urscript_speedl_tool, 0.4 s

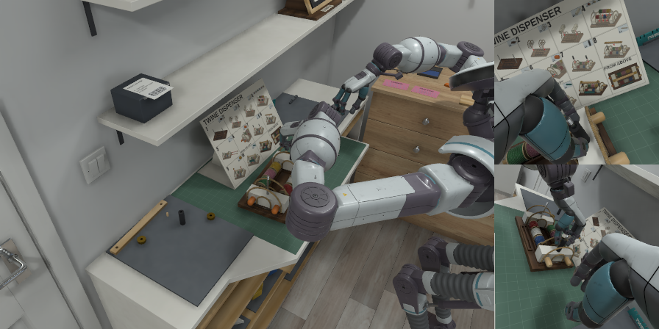R 401 821 1366, -17 98 -6, -93 -18 -32, 28, tips 21 34 153, 30 82 155, 6 82 154. L 172 910 1225, 5 99 16, 88 3 -46, 15, tips 21 -33 153, 23 -83 155, 9 -53 88. Base. Camera 1034, 0 63 78, 100 1 0

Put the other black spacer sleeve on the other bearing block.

speedl(in_tool([0.000, 0.000, 0.000, 0.00, 0.00, 0.00]), a=5) # right
rq_move(194) # right
set_thumb([0.000, 0.000, 0.000]) # right
set_index([0.000, 0.000, 0.000]) # right
set_middle([0.000, 0.000, 0.000]) # right
speedl(in_tool([-0.004, -0.012, -0.098, 0.00, 0.00, 0.00]), a=5) # left
rq_move(215) # left
set_thumb([0.000, 0.010, 0.000]) # left
set_index([-0.002, -0.008, 0.000]) # left
set_middle([0.000, 0.002, 0.005]) # left
set_base([0.000, 0.000, 0.000])
